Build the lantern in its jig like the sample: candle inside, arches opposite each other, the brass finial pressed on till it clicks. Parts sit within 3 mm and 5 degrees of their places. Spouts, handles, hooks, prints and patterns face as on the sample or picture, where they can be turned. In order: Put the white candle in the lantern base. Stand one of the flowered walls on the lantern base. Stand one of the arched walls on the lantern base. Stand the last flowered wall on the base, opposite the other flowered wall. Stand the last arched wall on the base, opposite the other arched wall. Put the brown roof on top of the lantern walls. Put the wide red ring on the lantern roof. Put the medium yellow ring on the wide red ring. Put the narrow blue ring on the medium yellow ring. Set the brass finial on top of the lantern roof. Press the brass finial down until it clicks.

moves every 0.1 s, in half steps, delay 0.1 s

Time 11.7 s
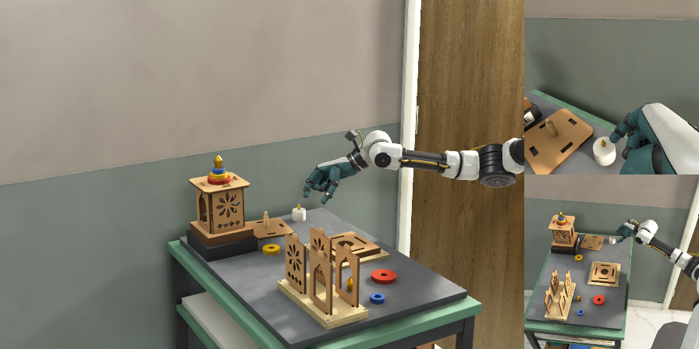C518 R536666704451576456432499574034t515513625i515580625m506544575r490540566l479539559e655640686

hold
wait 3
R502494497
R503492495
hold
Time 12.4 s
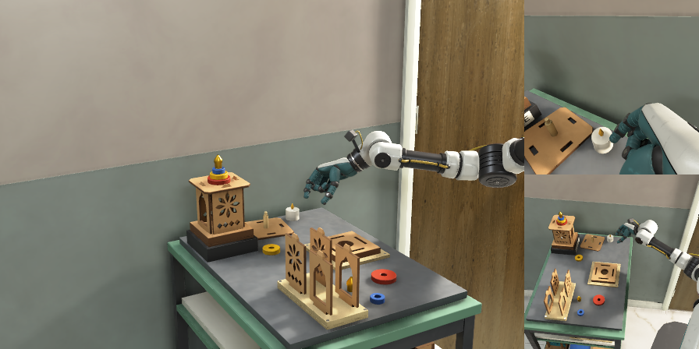C518 R536666704452576456433500574034t515513625i515580625m506544575r490540566l479539559e655640686

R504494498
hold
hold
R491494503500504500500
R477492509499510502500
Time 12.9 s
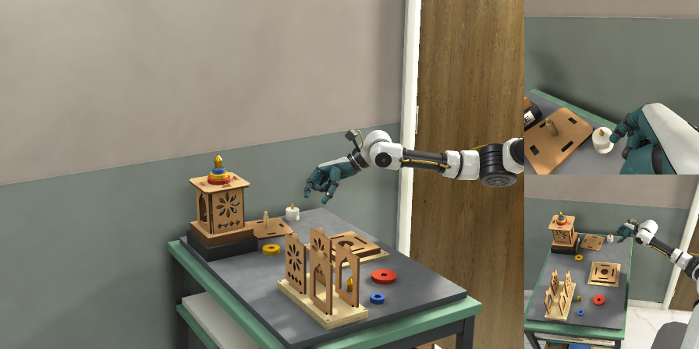C518 R536666704452576456433500574034t515513625i515580625m506544575r490540566l479539559e655640686

R461492512499518502500
R451496515499526502500
R442508514499532502500
R443524510501534503500
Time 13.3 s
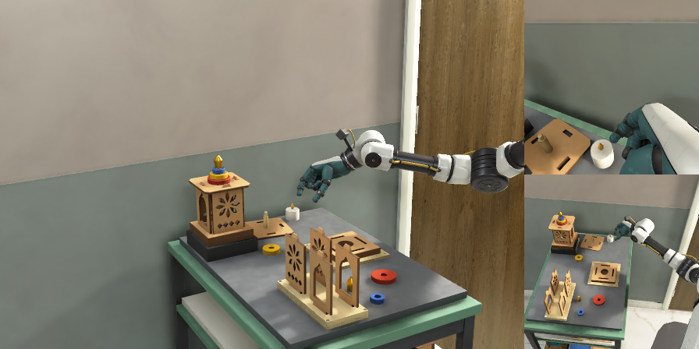C518 R530665707447575461441500581034t515513625i515580625m506544575r490540566l479539559e647642679

R460542502502524501500
R484550499
R500540500
R504522501
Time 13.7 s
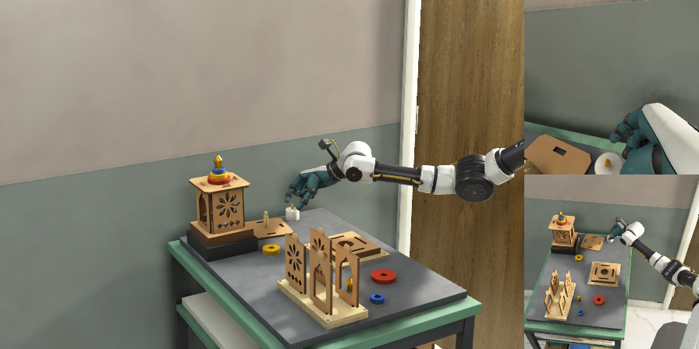C518 R521673709441575469454500589034t515513625i515580625m506544575r490540566l479539559e636643668

hold
hold
R502496497
hold
